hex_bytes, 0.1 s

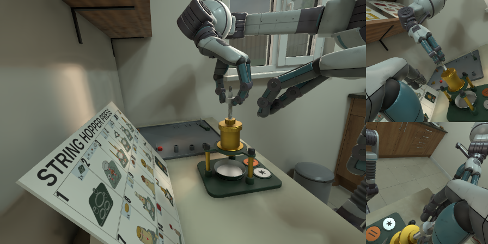R 129 85 470, -1 100 0, 60 0 -80, 29, tips 22 33 153, 34 82 155, 9 82 154. L 197 110 251, -27 90 35, 54 44 -71, 119, tips 21 14 152, 30 -130 154, 6 -130 154. Base. Camera 344, -2 30 95, 100 7 0

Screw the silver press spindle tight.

8068057F87F380A7C2C13800800800800800800800800800800800800800800800000800800800800800800800800800800800800
